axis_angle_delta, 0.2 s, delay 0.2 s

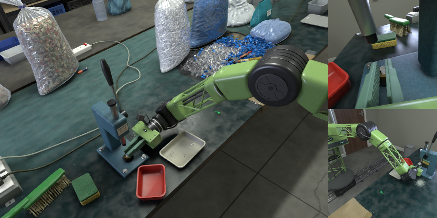R 1091 433 45, 0 98 -19, 100 0 0, 13. Base. Camera 525 690 753, 59 -48 -65, -69 -71 -10

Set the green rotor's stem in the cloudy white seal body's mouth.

position: 0.0 -0.7 0.2; rotation: -0.99 0.02 -0.12 0.1; gripper: 2.5
